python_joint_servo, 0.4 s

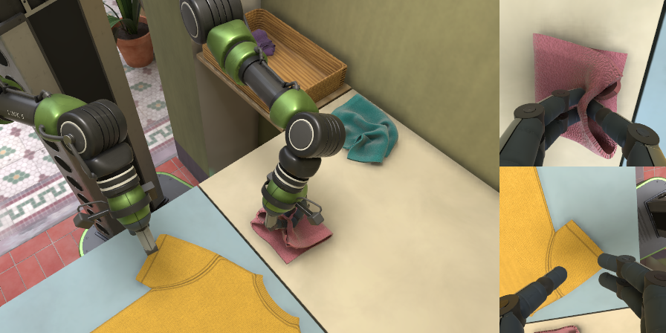R joints -7 -30 128 -23 -64 -144, 331 -228 113, 0 0 -100, -91 42 0, 33, tips 0 -26 145, 12 24 147, -12 24 146. L joints -25 19 71 32 -87 95, 521 -28 59, 4 13 -99, -32 -94 -14, 0, tips 0 9 146, 12 -5 147, -12 -5 148. Torso joints 746. Base. Camera 683 -412 776, -33 51 -79, 84 54 0
right.servo_j([-0.126, -0.531, 2.237, -0.394, -1.117, -2.515])
right.gripper.move(0.033)
right.move_thumb(0.000, -0.026, 0.145)
right.move_index(0.012, 0.024, 0.147)
right.move_middle(-0.012, 0.024, 0.146)
left.servo_j([-0.435, 0.330, 1.240, 0.559, -1.512, 1.661])
left.gripper.move(0.000)
left.move_thumb(0.000, 0.009, 0.146)
left.move_index(0.012, -0.005, 0.147)
left.move_middle(-0.012, -0.005, 0.148)
torso.move(0.746)
base.move(0.000, 0.000, 0.000)

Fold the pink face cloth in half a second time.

right.move_thumb(0.000, -0.025, 0.145)
right.move_index(0.012, 0.024, 0.146)
left.servo_j([-0.411, 0.320, 1.329, 0.450, -1.592, 1.692])
left.move_thumb(0.000, -0.007, 0.139)
left.move_index(0.012, 0.006, 0.142)
left.move_middle(-0.012, 0.006, 0.142)
